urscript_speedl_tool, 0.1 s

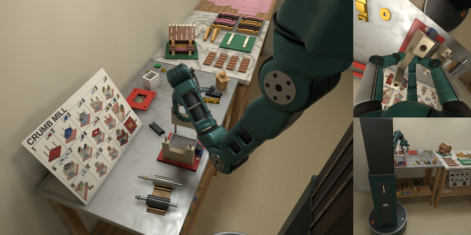R 31 681 713, 0 100 0, -33 1 -94, 9, tips 0 -26 152, 6 3 152, -5 3 152. Base. Camera 1700, 0 69 72, 100 0 0

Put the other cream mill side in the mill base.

speedl(in_tool([-0.002, -0.002, 0.045, 0.00, 0.00, 0.00]), a=5)
rq_move(233)
set_thumb([0.000, 0.000, 0.000])
set_index([0.000, 0.000, 0.000])
set_middle([0.000, 0.000, 0.000])
set_base([0.000, 0.000, 0.00])
